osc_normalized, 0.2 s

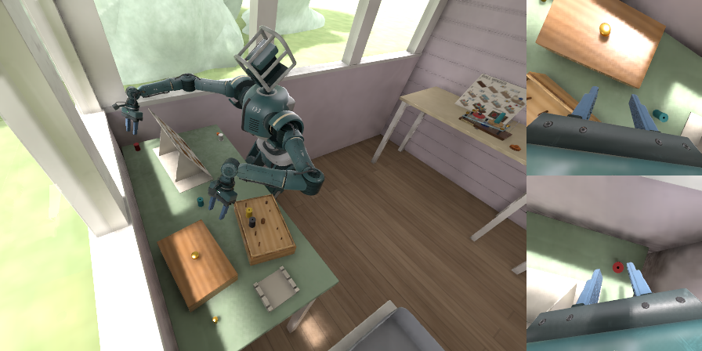R 662 -384 136, 33 19 -93, 50 -87 0, 45. L 468 370 159, 37 11 -92, 30 -95 1, 56. Base. Camera 654 934 949, -41 -58 -70, -86 51 8

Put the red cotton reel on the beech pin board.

[0.010, -0.012, -0.205, 0.000, 0.000, 0.000, 0.19, 0.000, 0.000, 0.000, 0.000, 0.000, 0.000, -0.02, 0.000, 0.000, 0.000]
